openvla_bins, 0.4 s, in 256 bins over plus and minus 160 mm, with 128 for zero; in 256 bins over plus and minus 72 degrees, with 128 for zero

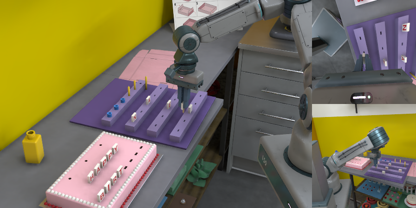R 90 -2 1391, 0 86 51, -86 -26 44, 7. Base. Camera 804, 0 -86 -50

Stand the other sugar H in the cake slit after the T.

105 127 88 128 174 155 13 128 128 128
